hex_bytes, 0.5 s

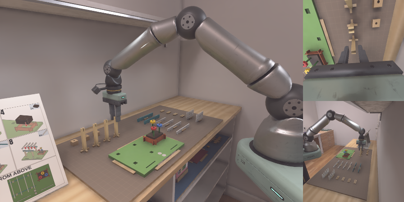R -164 300 777, 0 100 0, -78 0 63, 26. Base. Camera 1202, 0 27 96, 100 0 0

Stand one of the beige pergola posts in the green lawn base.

804805858800800800FFF800800800
